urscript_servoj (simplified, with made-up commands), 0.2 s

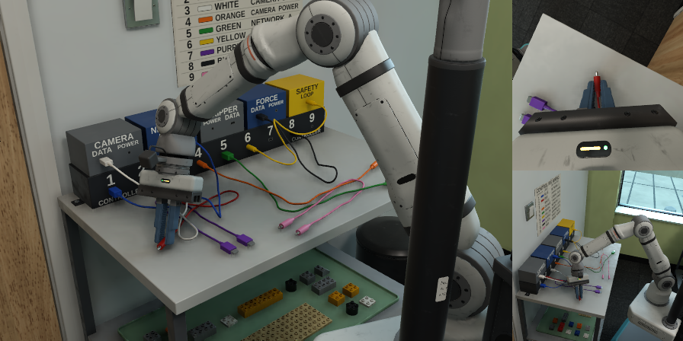R joints -40 27 100 28 62 -120, 391 399 20, -34 25 -91, 58 81 0, 10. Torso joints 287. Camera -541 491 574, 87 -26 -42, -29 -96 -2
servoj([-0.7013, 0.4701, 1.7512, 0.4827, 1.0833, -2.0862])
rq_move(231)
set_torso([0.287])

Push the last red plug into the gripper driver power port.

servoj([-0.6942, 0.3532, 1.9354, 0.5238, 0.9895, -2.0470])
rq_move(255)
